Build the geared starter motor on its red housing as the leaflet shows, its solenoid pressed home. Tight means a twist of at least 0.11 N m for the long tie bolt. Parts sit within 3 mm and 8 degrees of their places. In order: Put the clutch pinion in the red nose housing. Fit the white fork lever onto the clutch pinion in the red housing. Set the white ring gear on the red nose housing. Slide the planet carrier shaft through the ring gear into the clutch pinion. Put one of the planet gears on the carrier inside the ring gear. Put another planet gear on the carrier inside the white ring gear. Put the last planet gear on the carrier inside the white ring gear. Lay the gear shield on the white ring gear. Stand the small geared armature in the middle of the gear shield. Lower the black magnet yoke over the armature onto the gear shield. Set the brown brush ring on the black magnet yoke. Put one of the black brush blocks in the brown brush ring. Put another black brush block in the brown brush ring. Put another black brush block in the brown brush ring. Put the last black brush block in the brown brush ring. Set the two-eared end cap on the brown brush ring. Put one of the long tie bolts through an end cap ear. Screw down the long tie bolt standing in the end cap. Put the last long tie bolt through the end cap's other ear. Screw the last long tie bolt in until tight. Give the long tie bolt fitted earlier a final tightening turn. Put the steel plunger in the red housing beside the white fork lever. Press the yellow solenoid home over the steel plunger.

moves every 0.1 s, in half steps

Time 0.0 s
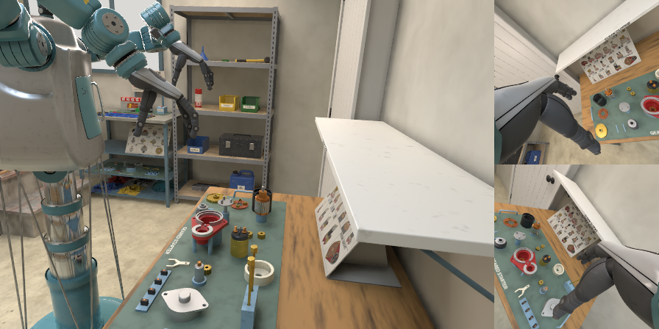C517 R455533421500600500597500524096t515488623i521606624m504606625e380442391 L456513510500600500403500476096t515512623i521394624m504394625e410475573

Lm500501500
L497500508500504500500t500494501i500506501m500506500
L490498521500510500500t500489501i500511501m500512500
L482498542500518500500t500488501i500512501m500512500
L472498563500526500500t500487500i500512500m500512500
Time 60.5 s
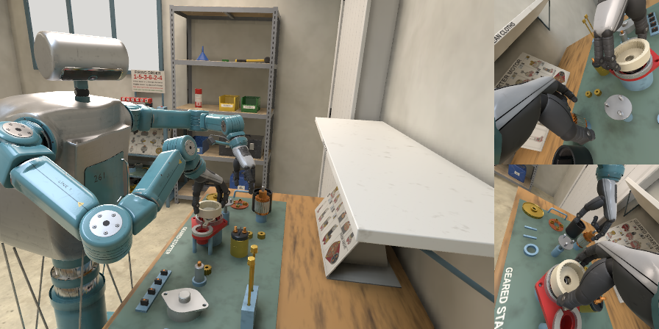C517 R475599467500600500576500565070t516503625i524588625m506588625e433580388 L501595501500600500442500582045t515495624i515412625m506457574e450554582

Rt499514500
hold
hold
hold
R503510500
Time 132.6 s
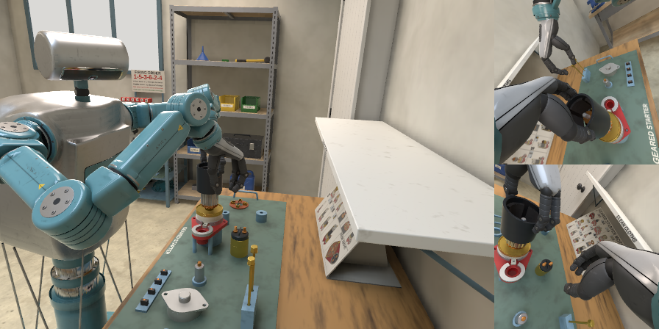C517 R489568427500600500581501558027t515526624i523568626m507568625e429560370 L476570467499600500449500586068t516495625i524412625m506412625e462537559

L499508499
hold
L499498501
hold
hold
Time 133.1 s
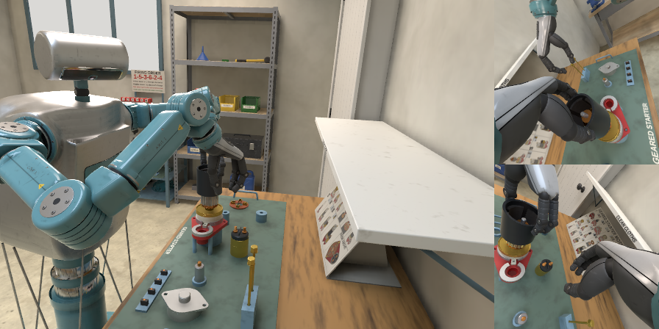C517 R489568427500600499581501558027t515526624i523568626m507568625e429560369 L475571467499600500449500586068t516495625i524412625m506412625e462539560

hold
L499508499
L499522499
L500530500
L501530501
L500530500
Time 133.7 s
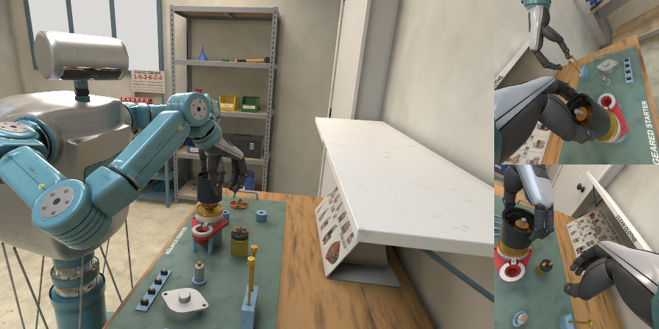C517 R489568427500600500581501558027t515526624i523568626m507568625e429560370 L476577467499600500449500586068t516495625i524412625m506412625e463542560

L500530500
L500528500
L499526499
L499514499
hold
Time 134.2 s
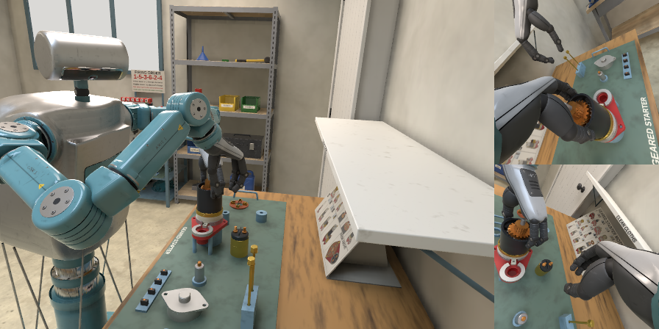C517 R489568427500600499581501558027t515526624i523568626m507568625e429560370 L476585467499600500449500586068t516495625i524412625m506412625e462547561

hold
L500502500t501478499i498511500m500511499
Lt500501500i500501500m500501500
Li500499500m500499500
Lt500501500i500498500m500498500
Lt500501500i500498500m500498500
L499500501t500501500i500497500m500497500
Lt500506500i500494500m500493500
Lt500504500m500494500
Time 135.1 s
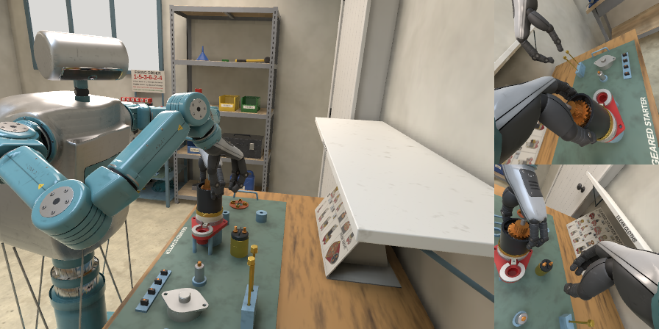C517 R489568427500600500581500558027t515526624i523568626m507568625e429560370 L475585467499600500449500586078t515500624i524407625m506407625e462547561

Li500498500m500498500
hold
Lt500499500
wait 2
R490490501 L500482500
R477480503 L501462501t500499500i500501500
R462466504501500499500 L503448506500502500500m500501500
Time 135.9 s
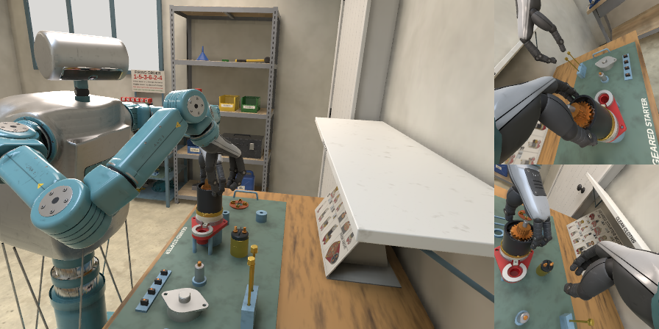C517 R487566427500600499581501558028t515526624i523568626m507568625e429559369 L476581467499600500449500586082t515501624i524405625m506405625e463545561

R453458506 L504444516500504500500e494466514
R459462506 L514442540500512500500
R472472505 L522450563500520500500
R486484503 L527486580500524500500
L528528587500526500500
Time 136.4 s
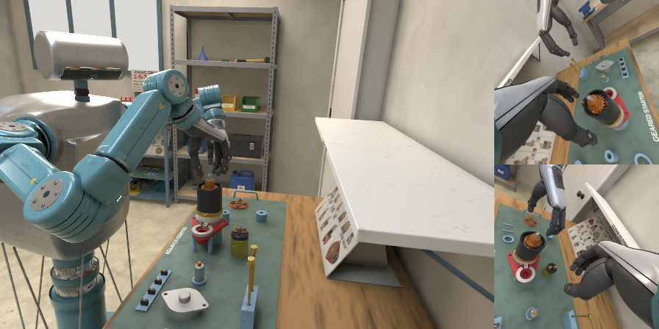C517 R478558428501600500581499558028t515526624i523568626m507568625e428555367 L480570479500600500460500592080t515501624i524406625m506405625e458541570

L530556588500528500500
L530566585500528500500
L529568581501526499500
L529568581501526499500
L529568581501526499500
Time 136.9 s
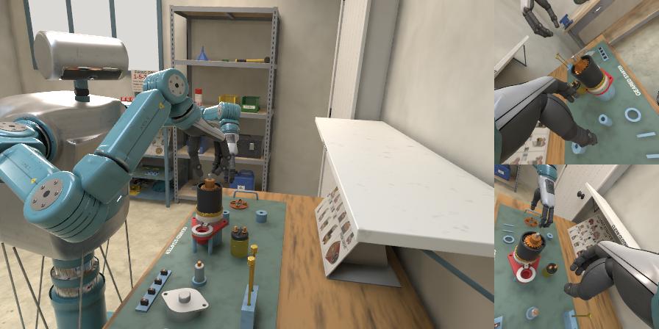C517 R478558428500600500581500558028t515526624i523568626m507568625e428555367 L487586501500600500483500599080t515501624i524406625m506405625e448552585

L529568584500526500500e473520526
L527568582500526500500
L529568581501526499500
L527566580503526500500
L526560575501524499500
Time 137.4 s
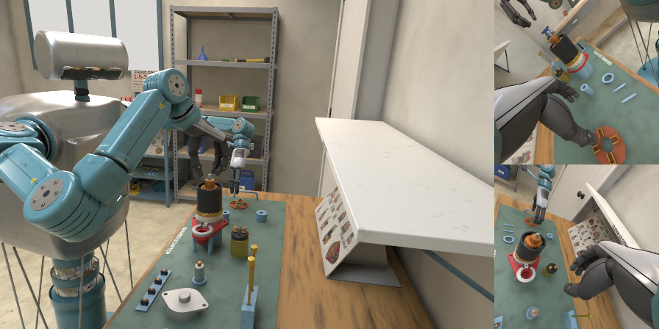C517 R478558428500600500581500558028t515526624i523568626m507568625e428555367 L494604523499600500507500600080t515501624i524406625m506405625e443558589

L520546558501518499500
L512532538501512499500
L507516518
L503506506
hold
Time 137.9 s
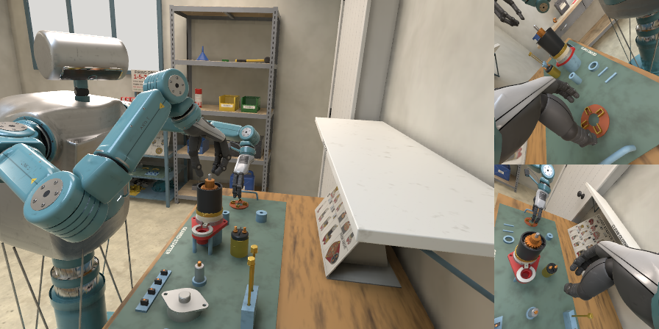C517 R478558428500600500581500558028t515526624i523568626m507568625e428555367 L497611532500600500516500599080t515501624i524406625m506405625e443560589

hold
hold
L501516499500502500500
L501532499
L501544499
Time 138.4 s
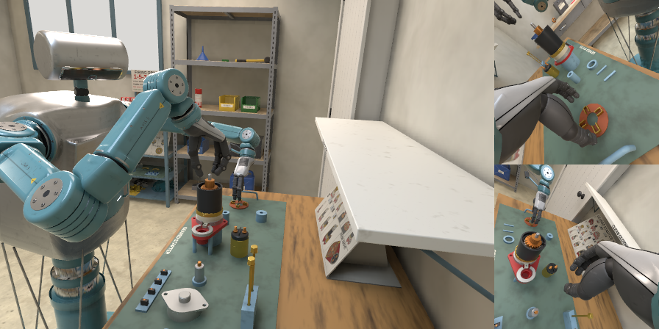C517 R478558428500600500581500558028t515526624i523568626m507568625e428555367 L498615532500600500517500599080t515501624i524406625m506405625e443561588

L501544501
L501536501
L500524500e503502497
L500512500
hold
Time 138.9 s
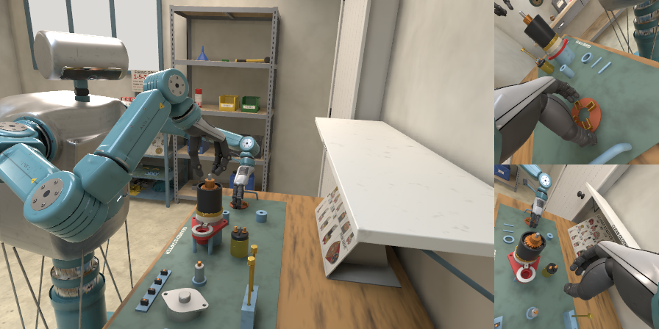C517 R478558428500600500581500558028t515526624i523568626m507568625e428555367 L498623532500600500517500599080t515501624i524406625m506405625e444564587

L500500500
Lt500498500i500503500m500503500
Lt500495500i500505500m500505500
Li500505500m500505500
Lt500496500i500505500m500505500
Lt500496500i500505500m500505500
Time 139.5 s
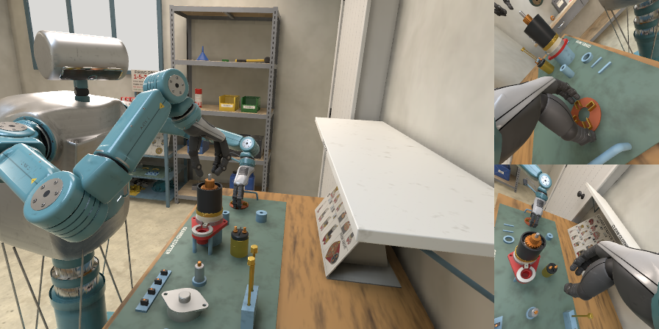C517 R478558428500600500581500558028t515526624i523568626m507568625e428555367 L498623532500600500517500599070t516496624i524411625m506411625e444564587

Lt500496500i500505500m500505500
Lt500496500i500505500m500505500
Lt500496500i500501500m500505500
Lt500501500m500505500
Lt500497500i500502500m500501500
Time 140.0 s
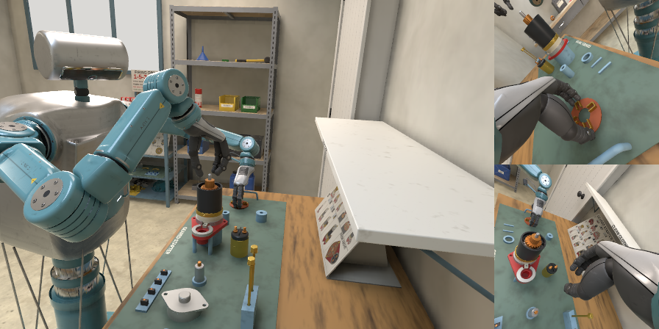C517 R478558428500600500581500558028t515526624i523568626m507568625e428555367 L498623532500600500517500599064t516495624i524415625m506417626e444564587

Lt500492500i499504500m500502499
hold
Lm500503499
Li500504500
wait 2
L500482500
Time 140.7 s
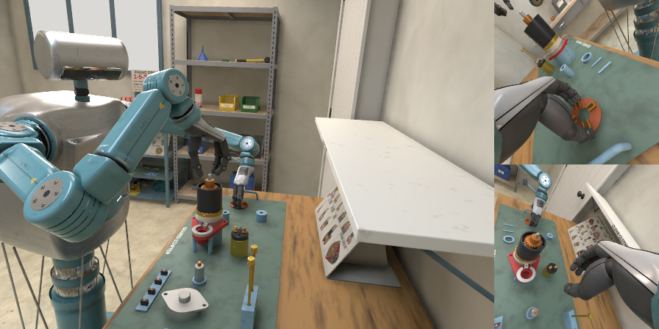C517 R478558428500600500581500558028t515526624i523568626m507568625e428555367 L498623532500600500517500599061t515493624i524416625m506417625e444564587

L500460497
L497434489
L493416482
L492400477
L490394476
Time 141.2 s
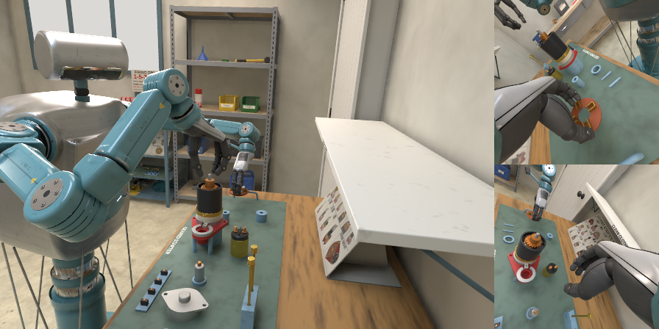C517 R478558428500600500581500558028t515526624i523568626m507568625e428555367 L497605529500600500517500599061t515493624i524416625m506417625e444558588

L492392474e513458496
L490390473
L491390470
L489394466
L484406452
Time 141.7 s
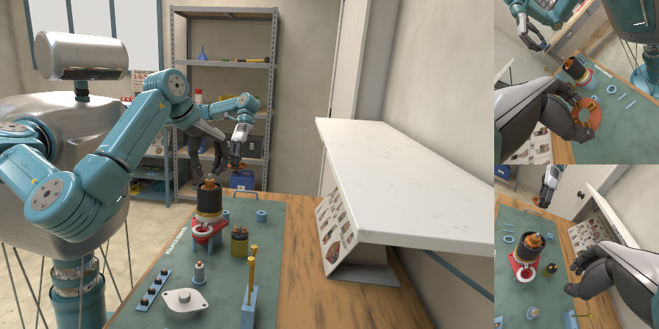C517 R478558428500600500581500558028t515526624i523568626m507568625e429555367 L494576521500600500517500599061t515493624i524416625m506417625e448548585

L477422433
L469450413e526472466
Re497496497 L465474400
L465490395
L463496393
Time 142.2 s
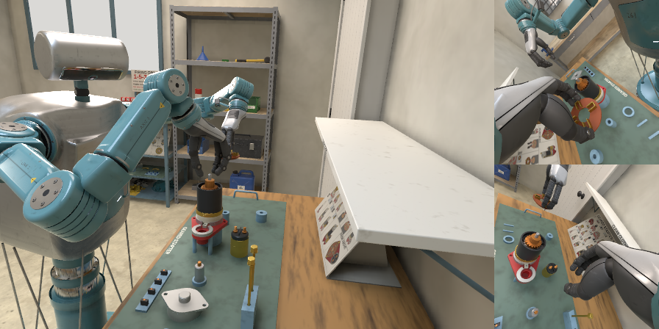C517 R478557428500600500581500558028t515526624i523568626m507568625e428555367 L486564499500600501517499599061t515493624i524416625m506418625e455541575

L463502393
L465502395
L465504395
L466510402e524492435
L477526433
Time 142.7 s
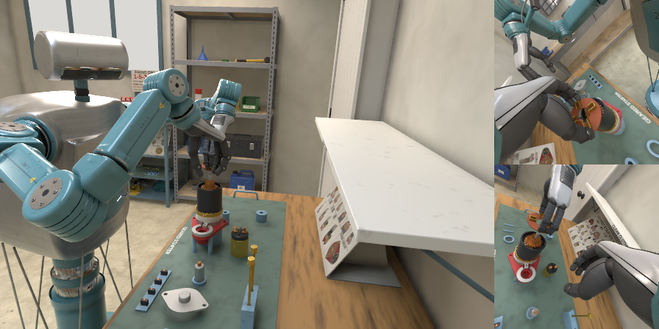C517 R478558428500600500581500558028t515526624i523568626m507568625e428555367 L477565471500600501517499599061t515493624i524416625m506418625e463540558

L489536469
L497528491
hold
hold
hold
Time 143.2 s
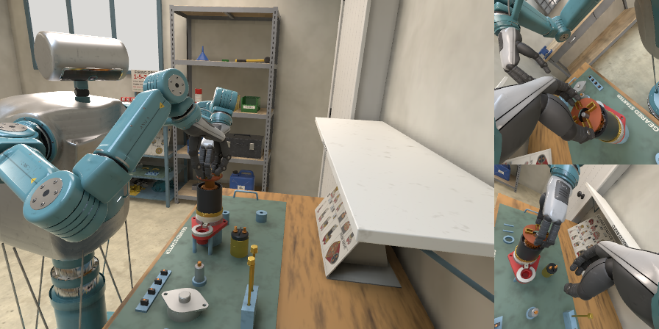C517 R478558428500600500581500558028t515526624i523568626m507568625e428555367 L476571467500600500517500599061t515493624i524416625m506418625e464542556

hold
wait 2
L500506500500496503500
L501514501499494504500
L501518501
L500518500
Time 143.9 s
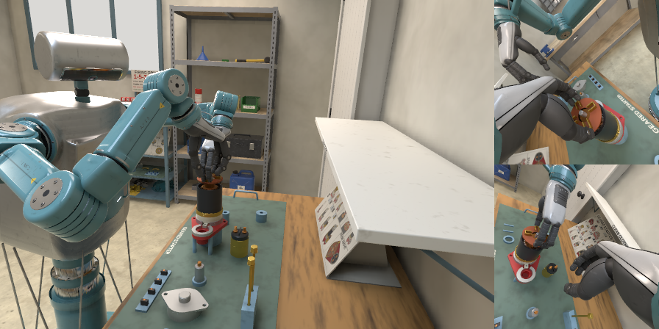C517 R478558428500600500581500558028t515526624i523568626m507568625e428555367 L476573467498600499514501599061t515493624i524416625m506418625e464544557

L499518499t502493500i498505500m501501501
L499518499
L500518500
L501518499
L501512499
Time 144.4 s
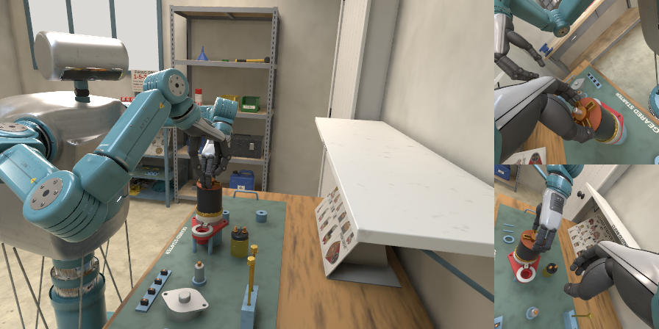C517 R478558428500600500581500558028t515526624i523568626m507568625e428555367 L476578467498600499514501599061t517493624i523415625m506417626e464546557

L500506500
hold
Lt499493500i500505500m500503500
hold
Lt500497500i500502500m500501500
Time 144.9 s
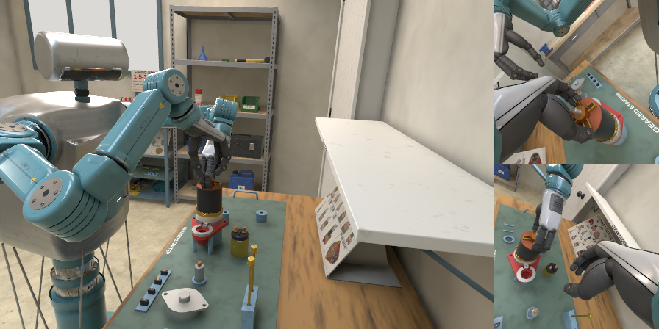C517 R478558428500600500581500558028t515526624i523568626m507568625e428555367 L476578467498600499514501599061t516493624i524416625m506417626e464547557

Lt501500500i499500500m501500500
Lt501501500i499499500m500499500
Lt501501500i500498500m500498500
Lt500502500i500498500m500497500
Lt500503500i500497500m500496500
Li500497500m500495500
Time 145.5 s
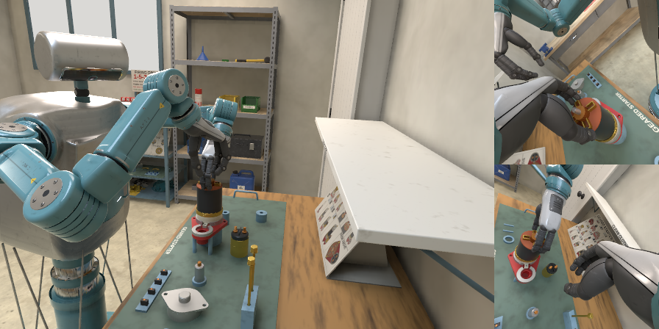C517 R478558428500600500581500558028t515526624i523568626m507568625e428555367 L476579467498600499514501599068t516496624i523412626m507413625e464547557

Lt500501500m500495500
Lt499500500m500497500
Lm500499500
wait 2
Rt500498500i500502500m500499500
Rt500491502i499511502m499493496
Rt500478502i496524501m498479477
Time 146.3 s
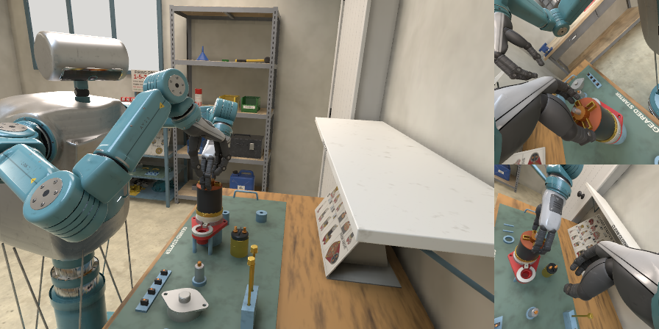C517 R478558428500600500581500558031t515523625i523572627m506566624e428555367 L476578467498600499514501599071t516496624i524411626m507410625e464547557

Rt500469499i494531498m499477461
Rt500471497i493526496m499485459
Rm500495476
Rm501500488
Rm501500495
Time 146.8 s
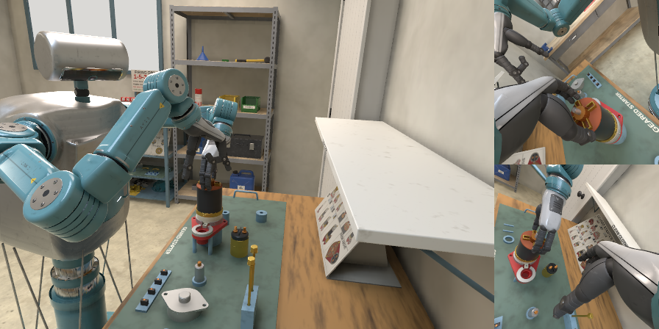C517 R478558428500600500581500558071t515488623i516606624m505543578e428555367 L476578467498600499514501599071t516496624i524411626m507410625e464547557

hold
R496508499500498500500t501510502i500495502 L500490500
R489520497500492500500t501512502i500489502 L500474500
R479540495500484500500t500512501i500489502 L506454509
R469562491500474500500t500511500i500488500 L515438524e496466510
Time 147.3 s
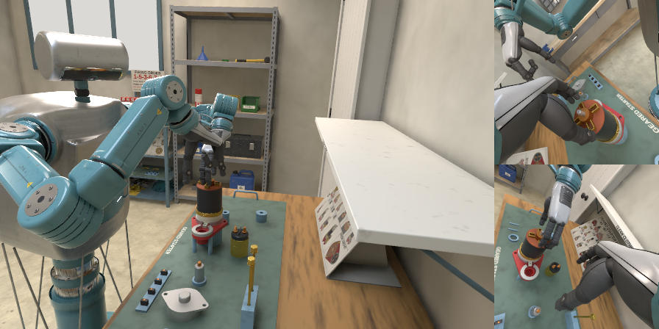C517 R476562428500600500578500563056t516499625i515596626m506543575e426558365 L476573467498600499514501599071t516496624i524410626m507410625e464544557

R461578488500466500500t500509500i500490500 L529448547501502499500e491470523
R455586488501462501500t500510500i500490500 L543478567501506499500
R455592488501462501500t500511500i500489500 L551514581500506500500
R455594488500460500500t500509500i500489500 L554538584500506500500
R455592488500460500500t500509500i500489500 L551548581501506499500
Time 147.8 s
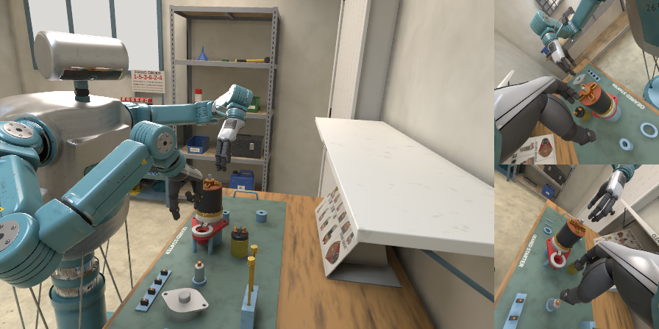C517 R465585425500600501553499585032t516514625i516579626m506543575e411571358 L487570485499600499518501598071t516496624i524410625m507410625e460544566

R454590487499460501500t500508500i500488500 L550552580501506499500
R455588488499462501500t500509500i500487500 L550554580501504499500e483520534
R459584490500464500500t500510499i500493499 L550554580501504499500
R463570491500470500500t500501499 L544546569501504499500
R473552493500478500500t500505499i500494499m500500498 L535534553500504500500
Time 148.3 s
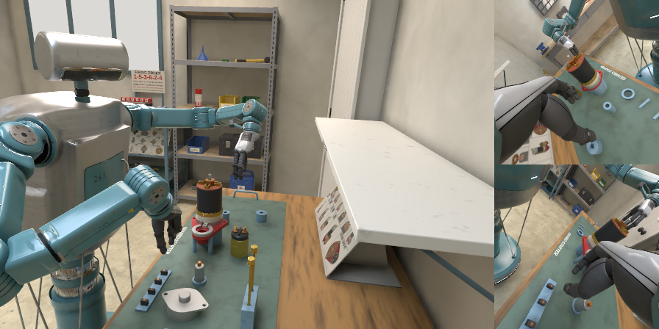C517 R454606422500600500522500597013t516526624i516565625m506543575e399579354 L500584505500600500523500597071t516496624i524410625m507410625e457550573

R485530496499486501500t500501500i500499500m500500499 L521520533
R494512497t500503500 L508510514501502499500
R500502500t500499500i500501500m500500501
Rt500503499i500496499m500501500
Rt499501500i499500500
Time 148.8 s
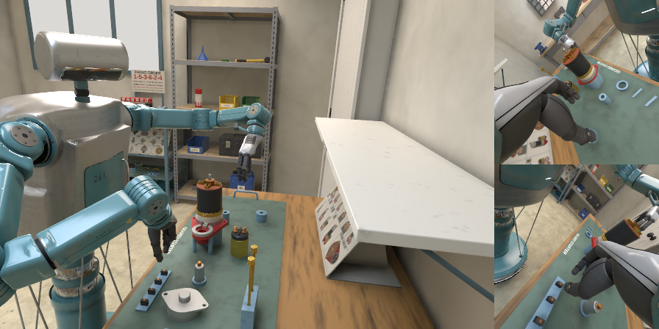C517 R452611421500600500516500599009t516528624i516561625m506544574e397580354 L502587509500600500524500597071t516496624i524410625m507410625e456552574

Rt500501500
Rt500504499i500497499m500500499
Rt500501501i500501501m500499501
Rt500501500i500499500
Rt500504499i500496499m500500499
Rt499500500i500501500m499500500
Rt500499501
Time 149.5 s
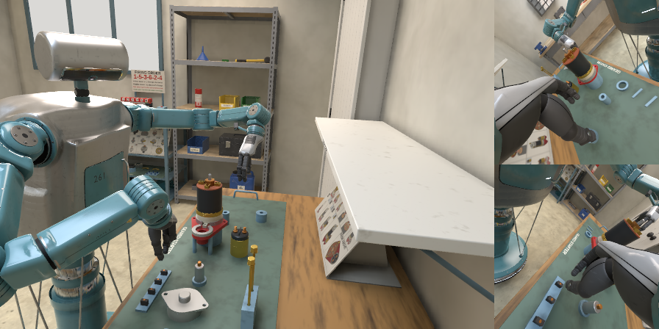C517 R452610421500600500516500599004t515532623i516559624m506543573e397580354 L502586509500600500524500597071t516496624i524410625m507410625e456551573

Rm500500501
hold
hold
hold
R500518500
R500538500501500499500
